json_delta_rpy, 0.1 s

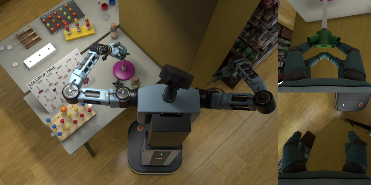R 276 -385 243, 0 0 -100, 0 100 0, 112, tips 19 -66 131, 19 66 131, -19 66 131, -19 -66 131. L 441 246 272, 35 -65 -68, 87 49 -2, 34, tips 18 23 130, 19 -27 131, -19 -5 125, -19 5 125. Base. Camera -493 187 1897, 37 -2 -93, 1 -100 3

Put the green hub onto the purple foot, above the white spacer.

{"left": {"position": {"x": -0.3, "y": -0.4, "z": -9.7}, "grip": 0.17}}
